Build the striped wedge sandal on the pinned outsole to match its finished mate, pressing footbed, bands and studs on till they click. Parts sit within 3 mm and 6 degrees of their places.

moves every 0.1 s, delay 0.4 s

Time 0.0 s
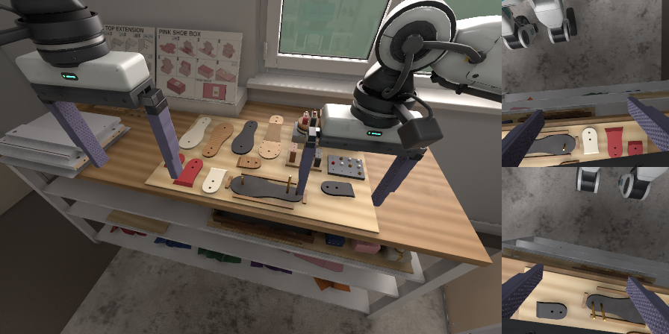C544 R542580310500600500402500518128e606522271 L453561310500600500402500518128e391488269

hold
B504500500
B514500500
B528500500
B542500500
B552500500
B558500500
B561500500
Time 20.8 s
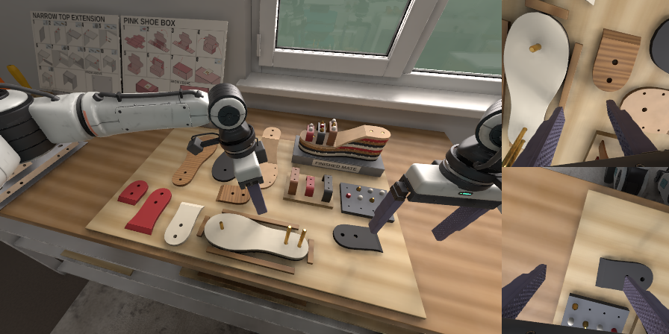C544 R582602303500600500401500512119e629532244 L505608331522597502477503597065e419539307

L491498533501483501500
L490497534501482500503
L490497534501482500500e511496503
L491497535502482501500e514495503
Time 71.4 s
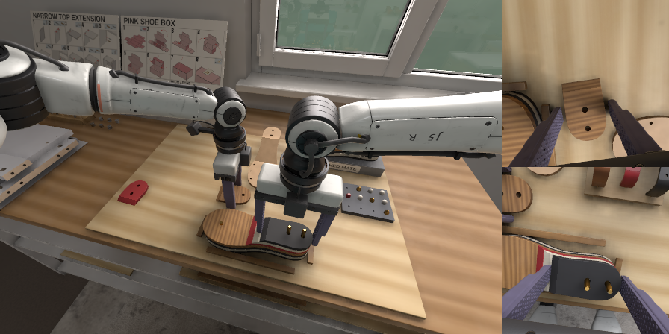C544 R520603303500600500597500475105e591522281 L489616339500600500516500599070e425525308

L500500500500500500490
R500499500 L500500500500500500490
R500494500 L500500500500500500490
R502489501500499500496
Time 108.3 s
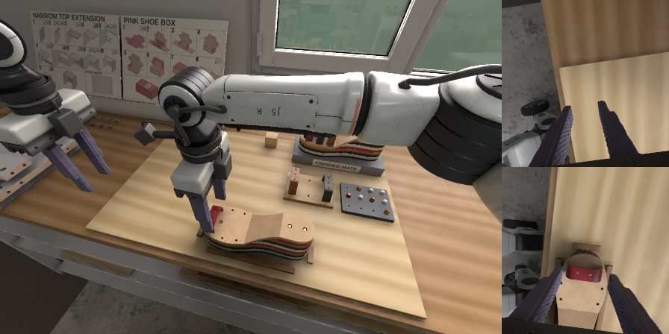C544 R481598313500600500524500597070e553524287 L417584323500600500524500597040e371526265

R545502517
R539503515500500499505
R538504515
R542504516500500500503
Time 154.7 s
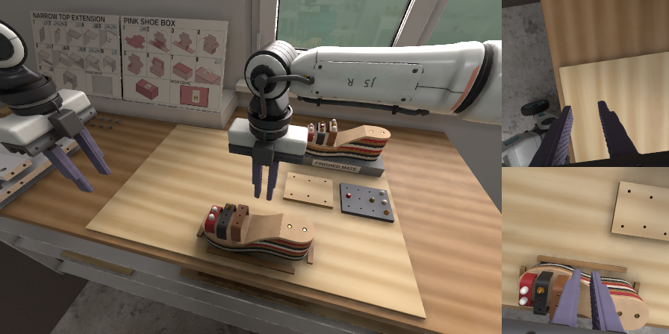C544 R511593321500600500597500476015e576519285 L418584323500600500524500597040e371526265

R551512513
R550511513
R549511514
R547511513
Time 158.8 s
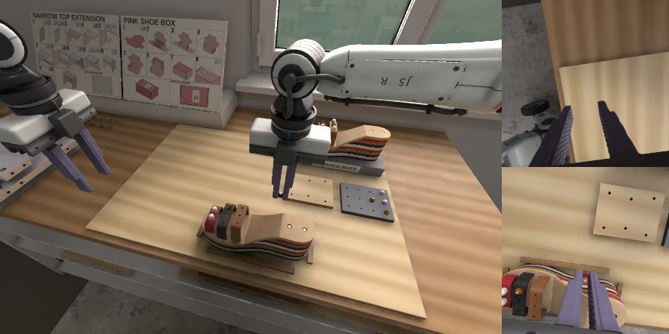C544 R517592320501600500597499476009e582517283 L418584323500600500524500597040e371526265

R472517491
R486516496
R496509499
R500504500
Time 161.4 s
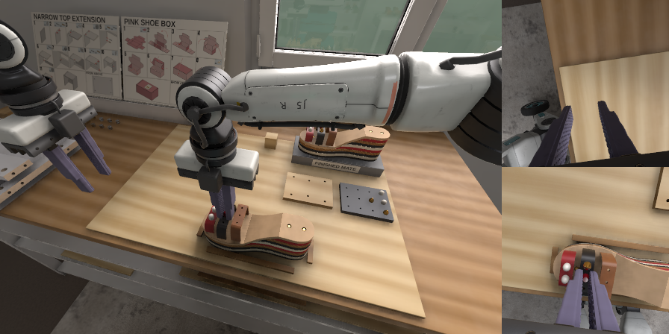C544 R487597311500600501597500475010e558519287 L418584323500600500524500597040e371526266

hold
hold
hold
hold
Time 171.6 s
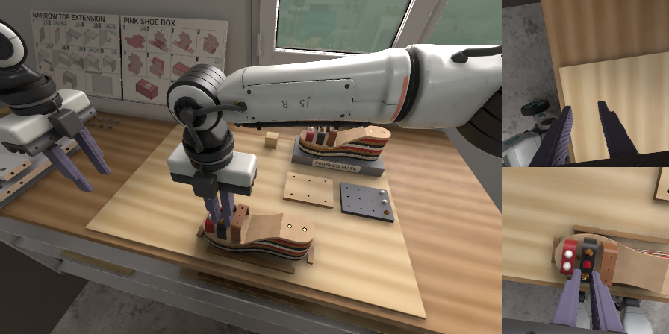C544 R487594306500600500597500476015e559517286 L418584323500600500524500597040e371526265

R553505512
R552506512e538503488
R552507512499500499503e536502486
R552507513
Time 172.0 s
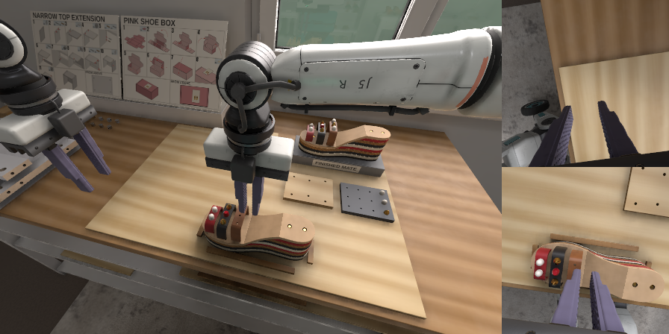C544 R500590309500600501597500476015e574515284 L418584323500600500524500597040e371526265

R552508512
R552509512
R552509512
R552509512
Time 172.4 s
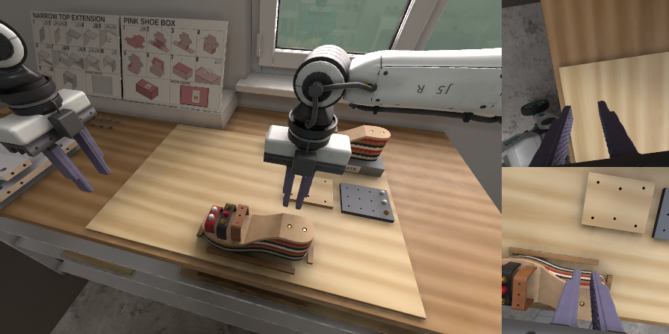C544 R526593315500600500597500476015e591517279 L418584323500600500524500597040e371526265

R552509513
R551509512
R551510512
R551511513
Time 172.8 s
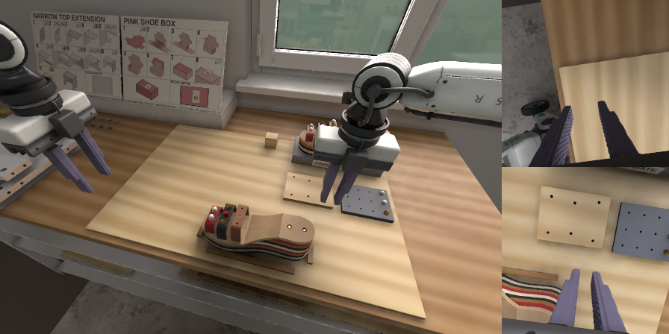C544 R548596320500600500597500476018e605520272 L418584323500600500524500597040e371526265

R548512512
R538511509e507505493
R526510506e504501495
R513506503e502502498
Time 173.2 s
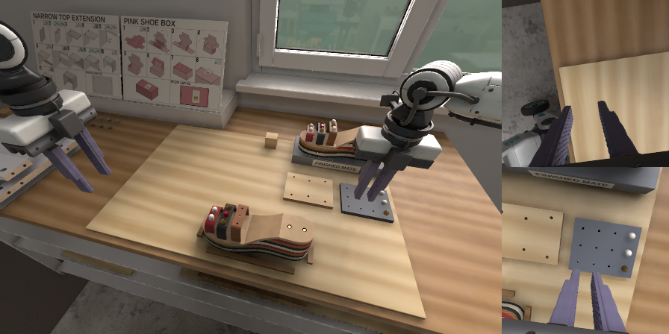C544 R568600325500600500597500476018e614524265 L418584323500600500524500597040e371526265

Re501501499
hold
hold
R500508501
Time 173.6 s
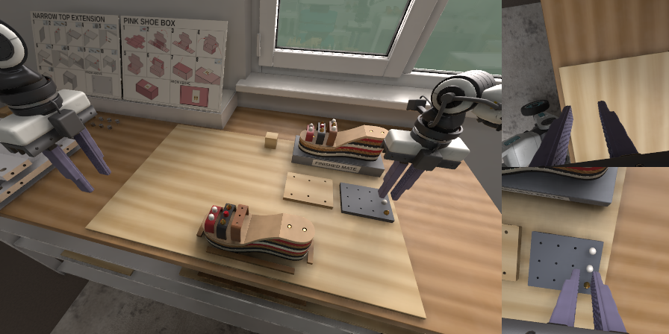C544 R587605330500600499597500476018e617527262 L417584323500600500524500597040e371526265

R500516501
R500518500
R499514501
R499509500
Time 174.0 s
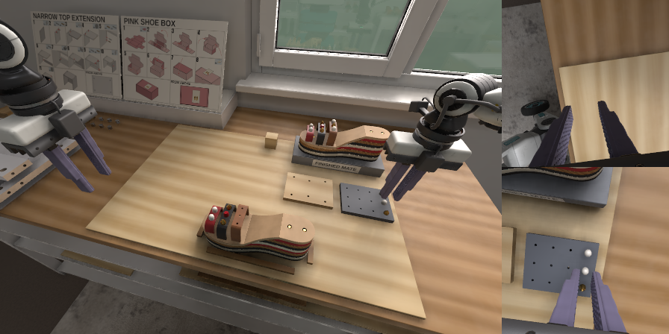C544 R589606330500600500597500476018e617527262 L418584323500600500524500597040e371526265

R500503500
hold
R500499500500500500482
hold
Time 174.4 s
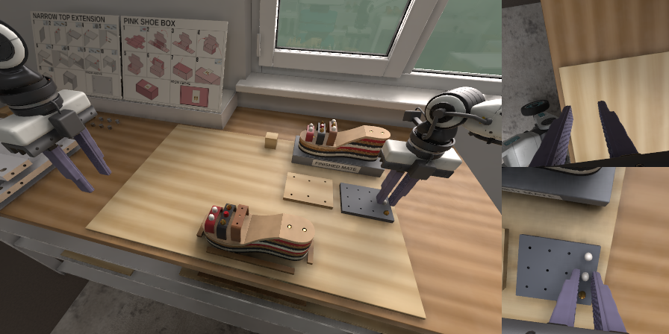C545 R589612330500600500597500476018e617530263 L418584323500600500524500597040e371526265

hold
hold
hold
hold
R500499500
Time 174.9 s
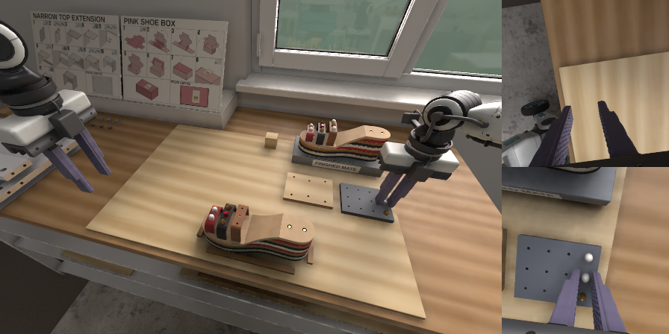C544 R589613330500600500597499476018e617530263 L418584323500600500524500597040e371526265

R500493500
R497487500
R484485497
R469487494
R457488492500500500500
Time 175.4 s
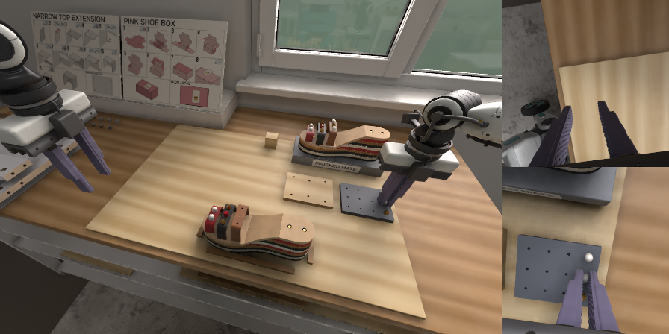C544 R589613330501600500597499476008e617530263 L418584323500600500524500597040e371526265

R450487491
R448487490
R448488490e480490516
R448488491e478489516
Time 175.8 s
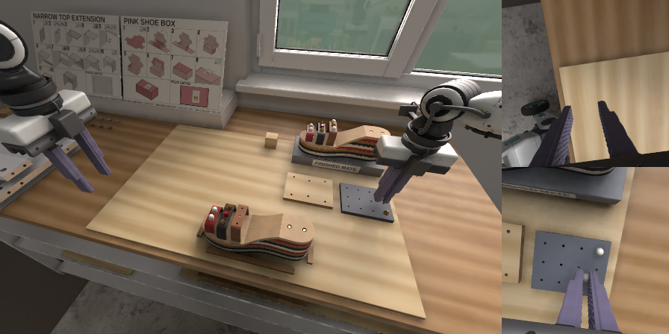C544 R582607329501600500597499476008e616528264 L418584323500600500524500597040e371526265

R448488491e475490517
R448488491e473491517
R448489490e471491516
R448489490
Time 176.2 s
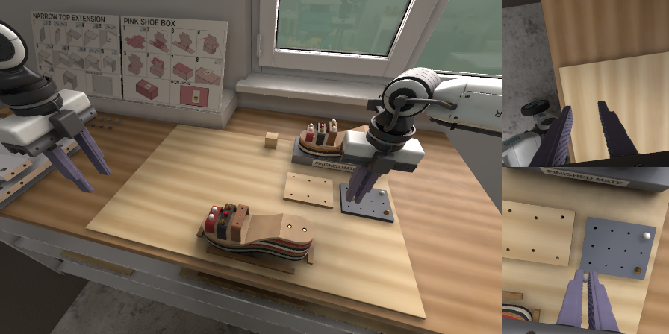C544 R563602325501600500597499476008e609524269 L418584323500600500524500597040e371526265

R448489491
R448489491
R448490491
R448493490
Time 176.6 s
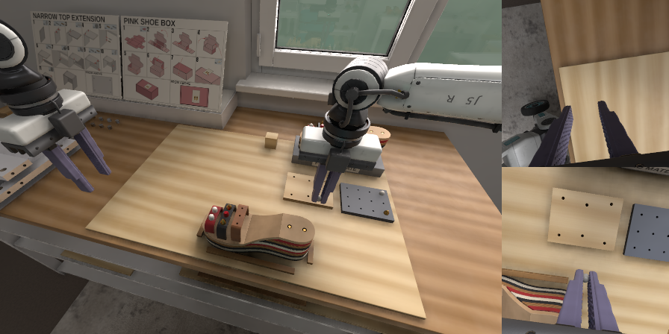C544 R537597321501600500597499476008e597519277 L418584323500600500524500597040e371526265

R449495491
R460500493
R474504495
R487504498
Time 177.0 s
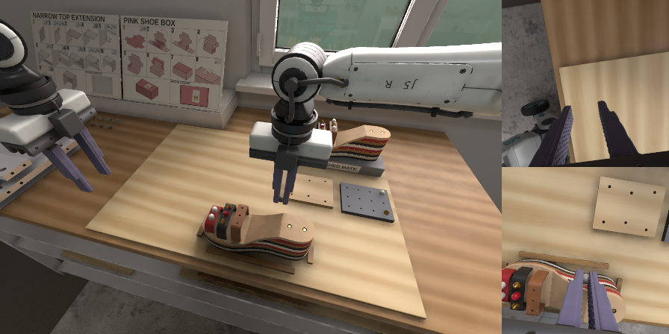C544 R517592317501600500597499476008e581516283 L418584323500600500524500597040e371526265

hold
hold
hold
hold
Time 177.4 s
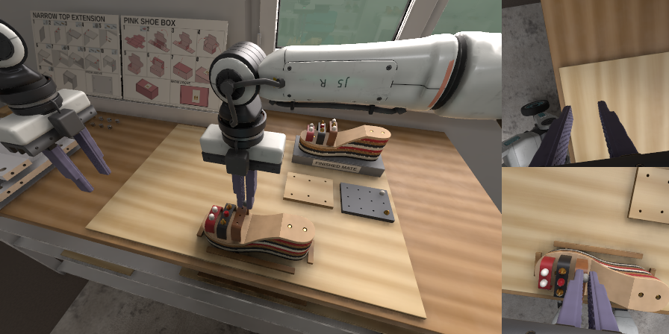C544 R497591313501600500597499476008e566516286 L418584323500600500524500597040e371526265

hold
hold
hold
hold
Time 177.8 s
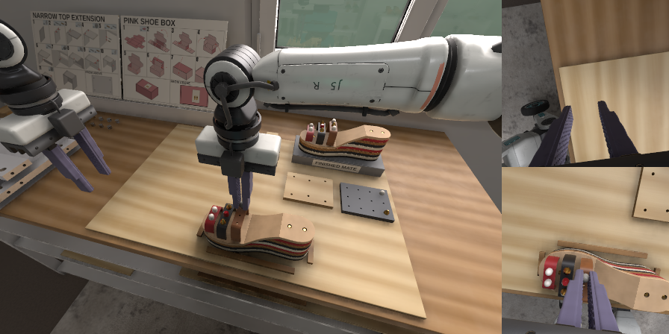C544 R496592313500600500597500476008e565517286 L418584323500600500524500597040e371526265

R501501500
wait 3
R500501500
R500503500
R500505500500501500500
R500505500
R500503500
hold
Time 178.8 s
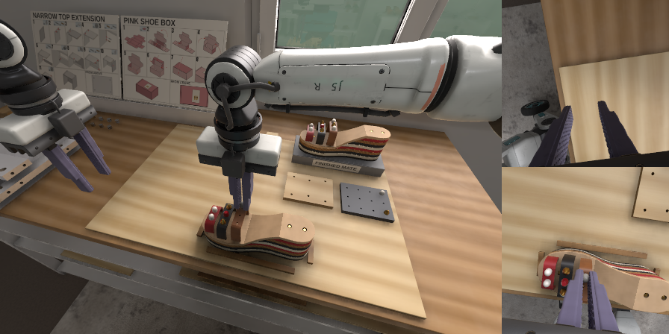C544 R496592313500600500597500476008e566517286 L418584323500600500524500597040e371526265

hold
R500508500
R501515500
R501516500
hold
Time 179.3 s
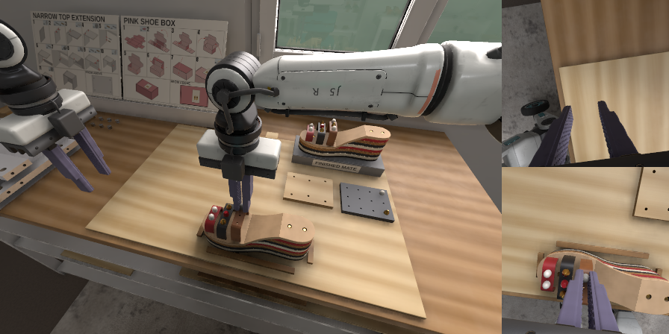C544 R496594313500600500597500475008e566518286 L418584323500600500524500597040e371526265

hold
hold
R501508500
R501503500500499500510
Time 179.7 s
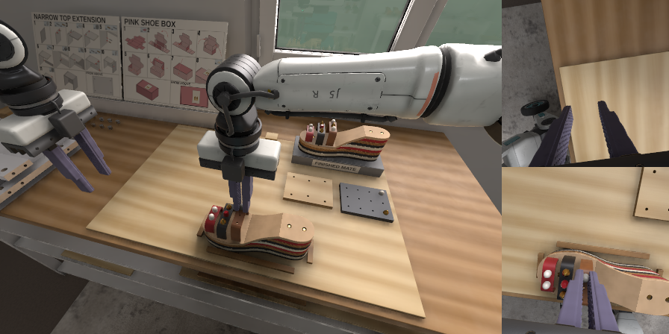C544 R496594314500600500597500475008e566518287 L418584323500600500524500597040e371526266

R501501500500499500507
hold
hold
R500499500
R500493500
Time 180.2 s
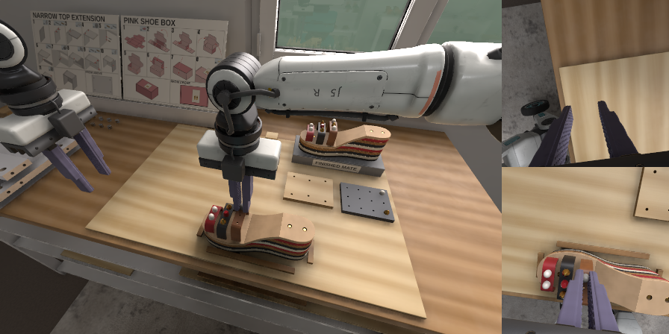C545 R496594313500600500597500476008e566518286 L418584323500600500524500597040e371526265

R502486500
R515486502
R530491503
R542498504
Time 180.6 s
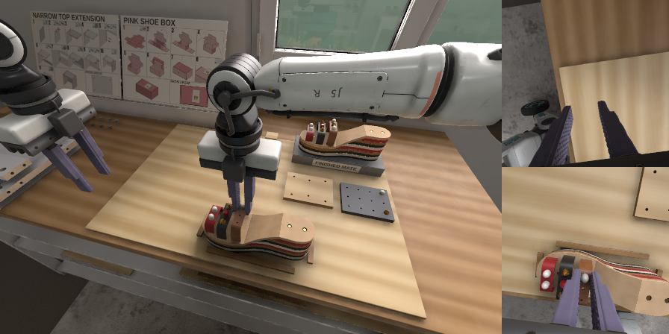C544 R496594313500600500597500476015e566518286 L418584323500600500524500597040e371526265

R549504505
R552508505
R552509505499500499503
R551509505
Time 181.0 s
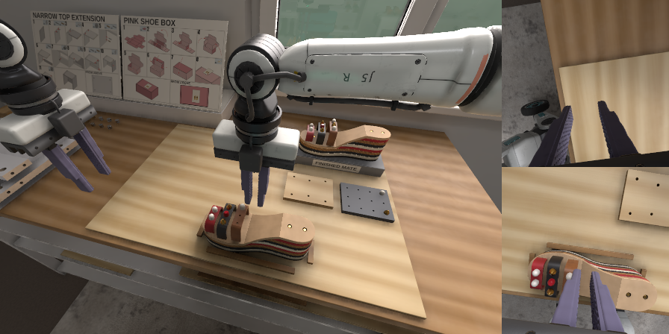C544 R505589314500600501597500476015e572515285 L418584323500600500524500597040e371526265

R551510505
R551511505e533503481
R551511505500500500500e531504480
R551510506
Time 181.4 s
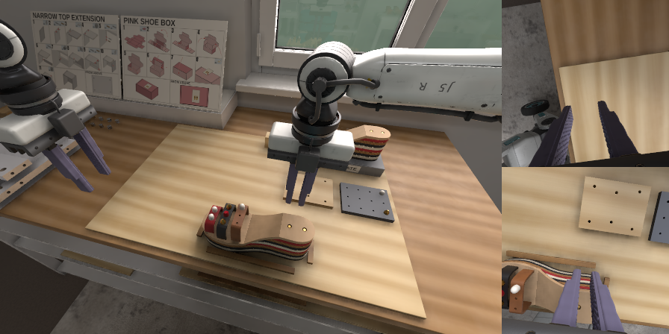C544 R527592316500600500597500476015e590517280 L418584323500600500524500597040e371526265

R551511505
R551511505
R551511505
R550512505
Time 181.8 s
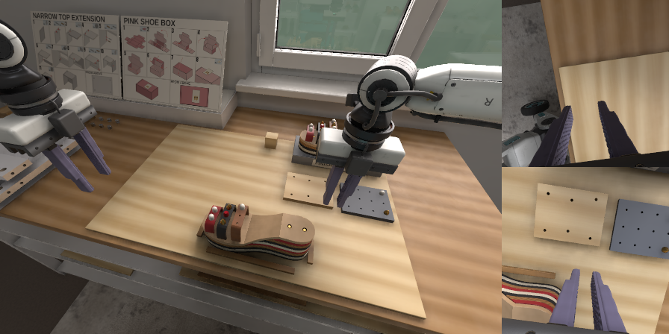C544 R547596318500600500597500476018e605519272 L418584323500600500524500597040e371526265

R547511505
R538509504
R527508503
R514505502
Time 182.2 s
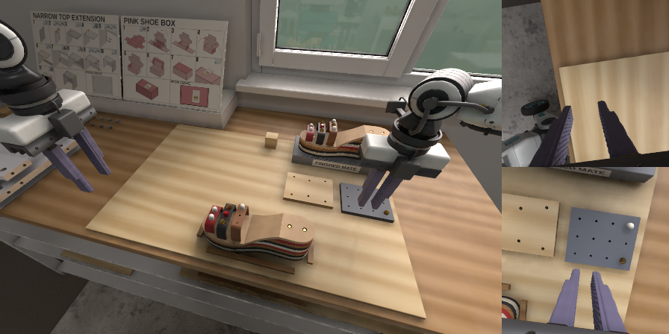C544 R572602321500600500597500476018e616524263 L418584323500600500524500597040e371526265

hold
hold
hold
hold
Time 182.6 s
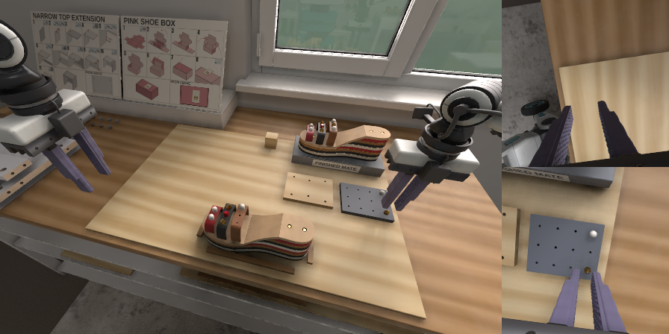C544 R587606322500600500597500476018e621527257 L418584323500600500524500597040e371526265

R499508500
R499516500
R500518500
R501515500
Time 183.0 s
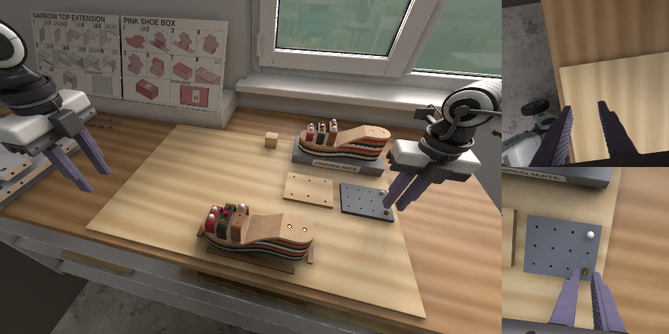C544 R587606323500600500597500476018e621527257 L418584323500600500524500597040e371526265

R500509500e499499501
R500503500e499497501
hold
R500499500500500500482
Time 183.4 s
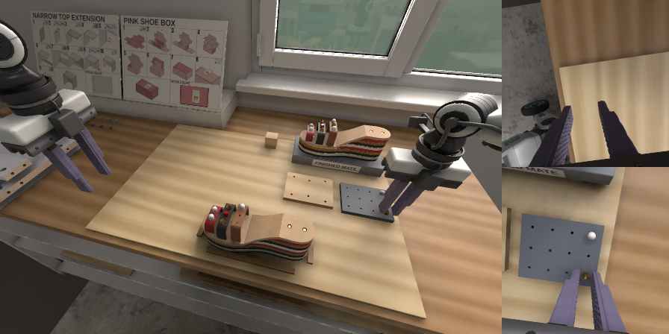C545 R587611323500600500597500476018e621529257 L418584323500600500524500597040e371526265

R500500500
hold
hold
hold
hold
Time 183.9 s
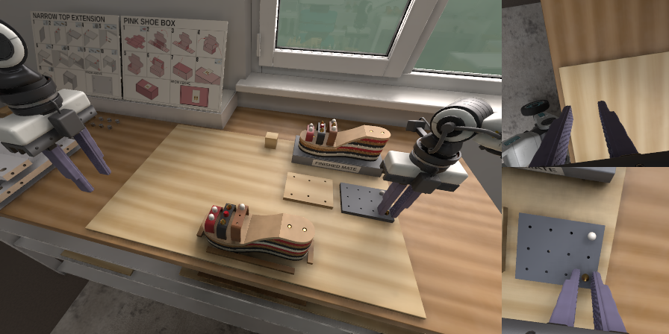C544 R587613323500600500597500476018e621529258 L418584323500600500524500597040e371526265

R500499500
R500493500
R498486499
R485484498
R470486496
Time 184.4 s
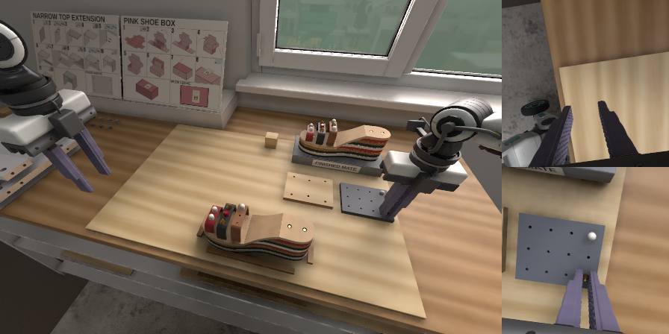C544 R587613323500600500597500476010e621529258 L418584323500600500524500597040e371526265

R457487494
R451486493
R450486492
R450486492
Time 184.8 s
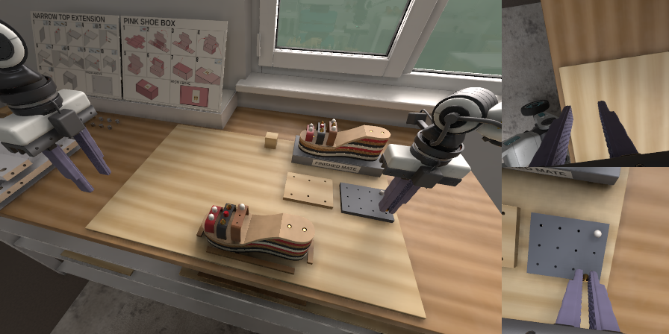C544 R582608322500600500597500476010e621527258 L417584323500600500524500597040e371526265

R449486493e477488519
R449486492
R449486492
R450487493
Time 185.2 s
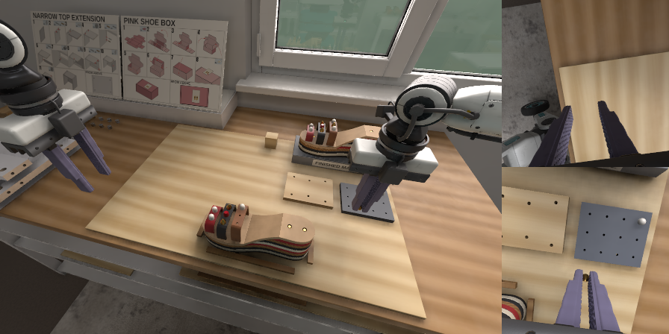C544 R562602319500600500597500476010e614524264 L418584323500600500524500597040e371526265

R450487493
R450488493
R449489492
R449489492
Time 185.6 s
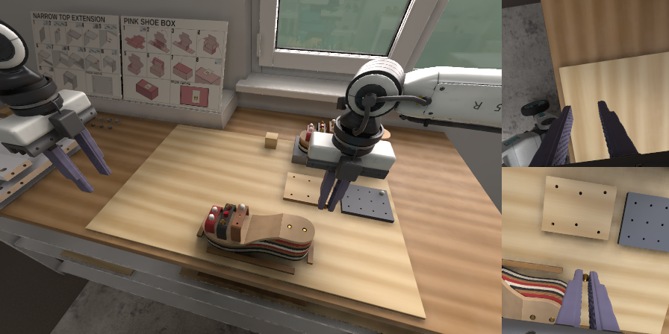C544 R540596315500600500597500476010e603520273 L418584323500600500524500597040e371526265

R449491493
R450494493
R457502494
R468508495
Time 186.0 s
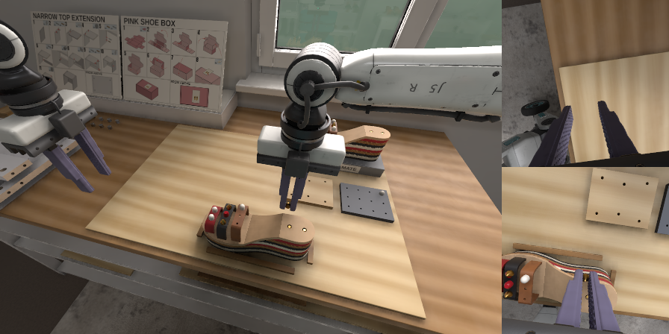C544 R518591312501600500597499476010e588516281 L418584323500600500524500597040e371526265

R483510497
R495507500
R500504500
hold
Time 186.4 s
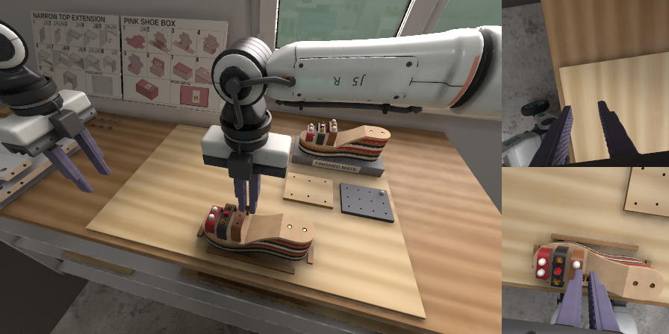C544 R499589309501600500597499476010e570515285 L418584323500600500524500597040e371526265

hold
hold
hold
hold
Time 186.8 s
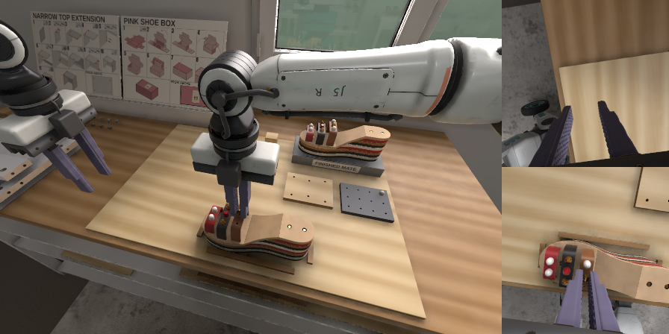C544 R495592309500600500597500476010e566517286 L418584323500600500524500597040e371526265

hold
R500502501
R500503501
R500505500
R500505500
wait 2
R500508500
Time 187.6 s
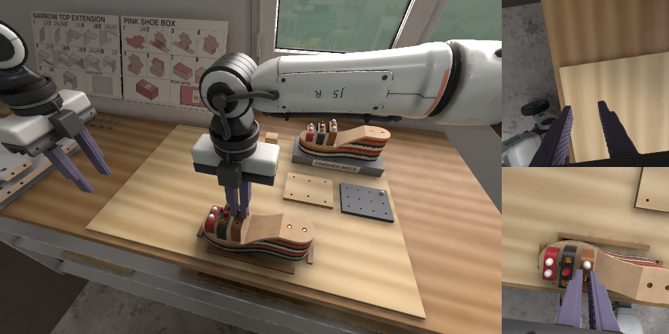C544 R495593309500600500597500476010e566517286 L418584323500600500524500597040e371526265

R500515500
R500515500
R501515500
hold
hold
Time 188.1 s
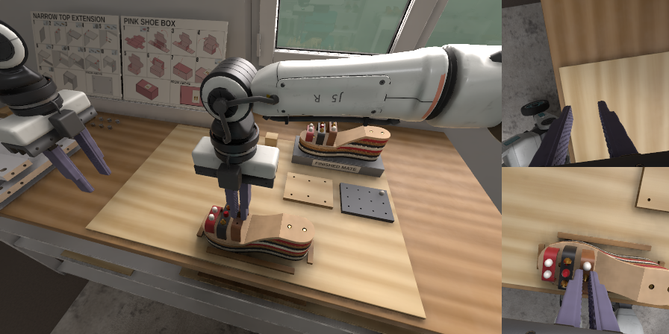C544 R495594309500600500597500476010e566518286 L418584323500600500524500597040e371526265

R500507500e498500500
R500502500500500500510e499496499
R500501500500500500505
hold
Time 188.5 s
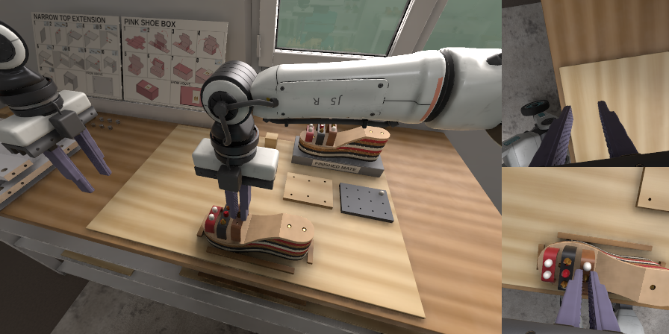C544 R495595309500600500597500476010e566518287 L418584323500600500524500597040e371526266

hold
R500501500
hold
R500500500
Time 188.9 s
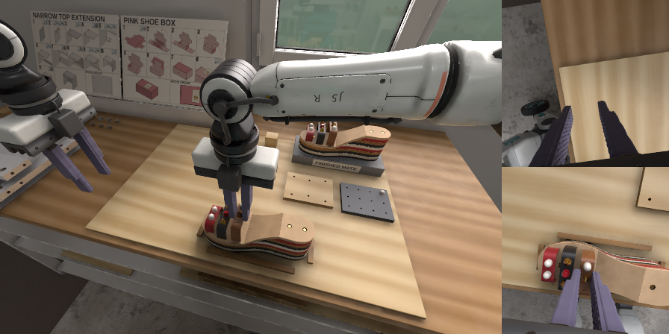C544 R495594309500600500597500476020e566517286 L418584323500600500524500597040e371526265

R500493500
R502486501
R514485505
R528490508
R540497512
R546503514
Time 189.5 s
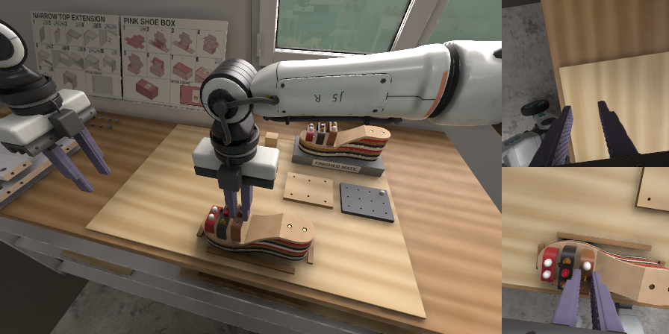C544 R495594309500600500597500476015e566516286 L418584323500600500524500597040e371526265

R548506515
R549507515
R549508515
R548509514500500499503
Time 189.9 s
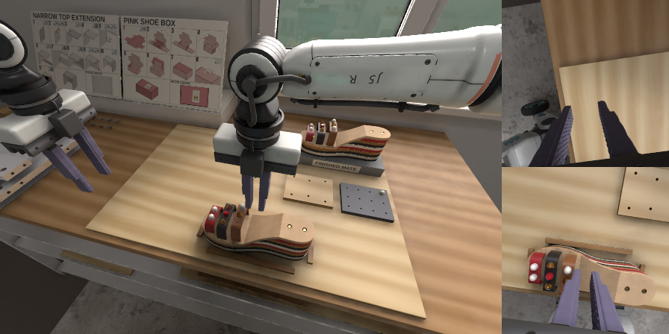C544 R503589311500600500597500476015e575515284 L418584323500600500524500597040e371526265

R548509514
R548509515
R548509515
R548510515
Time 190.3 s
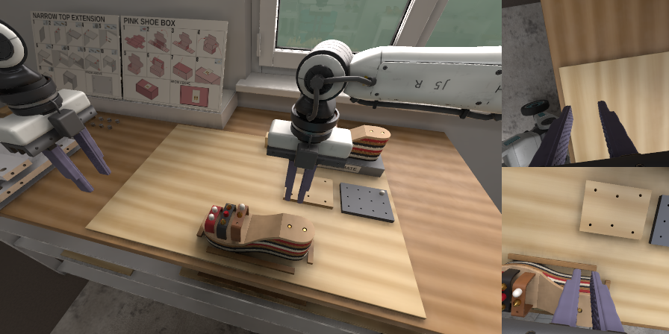C544 R527592319499600500597501476015e591517279 L418584323500600500524500597040e371526265

R548510515
R548510515
R548510515
R548510515
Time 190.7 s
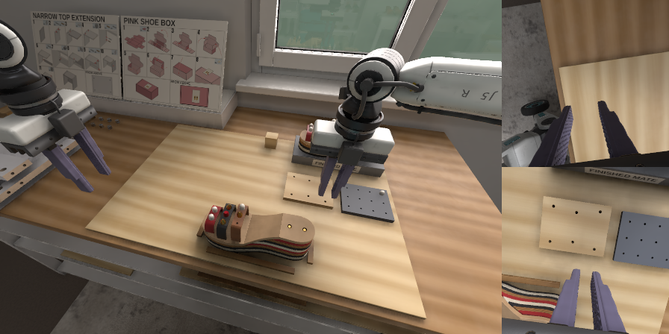C544 R548596325500600500597500476018e602521274 L418584323500600500524500597040e371526265

R547510515e509505492
R545510513e506504495
R536509510
R525507508
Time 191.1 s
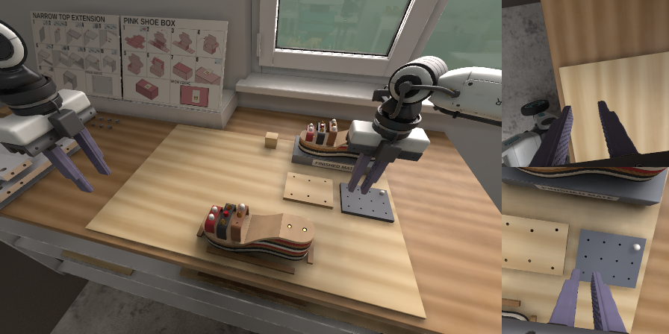C544 R569600331500600500597500476018e610525269 L418584323500600500524500597040e371526265

R512503505
hold
R500500500
hold
